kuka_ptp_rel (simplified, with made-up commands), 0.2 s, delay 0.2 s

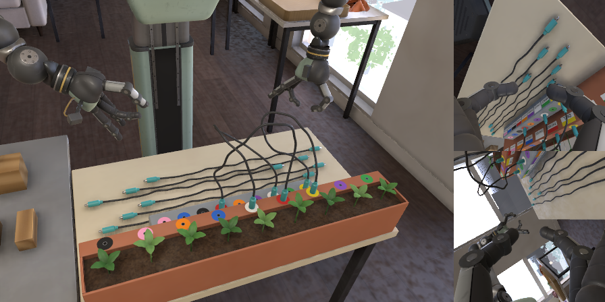R joints 80 87 -99 125 -22 26 -103, 449 -187 240, 25 86 -45, -39 -33 -86, 27, tips 0 -23 145, 23 101 131, 0 21 147, -23 102 130. L joints 112 67 -123 128 -64 -5 -3, 441 286 152, 17 -14 -98, 87 49 8, 33, tips 0 30 129, 23 -103 129, 0 -21 131, -23 -103 129. Torso joints 748. Base. Camera 1162 -278 711, -70 32 -64, 36 93 7

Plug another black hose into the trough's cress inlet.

R: PTP_REL {A1 0.27, A2 0.15, A3 0.23, A4 0.19, A5 -0.28, A6 0.07, A7 0.31}
R: GRIP(27.2)
L: PTP_REL {A1 -3.05, A2 -0.70, A3 0.85, A4 -3.46, A5 -1.18, A6 0.60, A7 -8.84}
L: GRIP(24.3)
L: SET_thumb({thumb_x 0.0, thumb_y -0.2, thumb_z -1.8})
L: SET_index({index_x 0.0, index_y 1.8, index_z 1.8})
L: SET_middle({middle_x 0.0, middle_y 4.8, middle_z -2.1})
L: SET_ring({ring_x 0.0, ring_y 1.5, ring_z 1.5})
SET_torso({t1 -2.7})
